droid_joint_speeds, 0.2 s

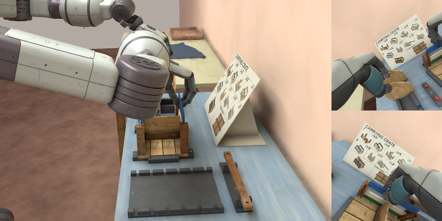R joints 99 15 -85 95 29 -92 93, 768 123 146, 8 0 -100, 97 -24 7, 1, tips 22 46 152, 30 68 155, 6 68 154. L joints 90 70 -66 102 68 -49 19, 774 412 208, 6 -1 -100, -96 26 -6, 22, tips 22 -37 153, 29 -79 155, 5 -79 154. Torso joints 408. Base. Camera 353 -1053 623, 27 88 -38, 95 -30 -3

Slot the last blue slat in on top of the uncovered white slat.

[-0.02, 0.00, -0.01, -0.01, -0.02, 0.01, 0.00, 1.00, 0.000, 0.000, 0.000, 0.000, 0.000, 0.000, 0.000, 0.000, 0.000, 0.00, 0.00, 0.00, 0.00, 0.00, 0.00, 0.00, 0.82, 0.000, 0.000, 0.000, 0.000, 0.000, 0.000, 0.000, 0.000, 0.000, 0.000, 0.000, 0.000, 0.00]
